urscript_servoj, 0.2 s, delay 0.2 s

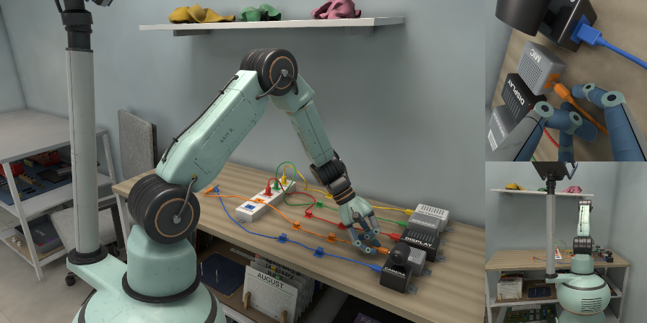R joints 19 35 108 -71 36 -46, 423 -317 35, 1 -64 -77, 0 77 -64, 27, tips 0 29 102, 16 9 146, -16 9 146. Torso joints 228. Base. Camera -431 -518 622, 73 57 -37, 60 -80 -3
servoj([0.3281, 0.6042, 1.8878, -1.2451, 0.6361, -0.7962])
rq_move(206)
set_thumb([0.000, 0.029, 0.102])
set_index([0.016, 0.009, 0.146])
set_middle([-0.016, 0.009, 0.146])
set_torso([0.228])
set_base([0.000, 0.000, 0.0000])

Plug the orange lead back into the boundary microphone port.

rq_move(252)
set_index([-0.003, -0.001, 0.141])
set_middle([0.005, -0.003, 0.140])
set_base([0.000, 0.000, -0.0002])
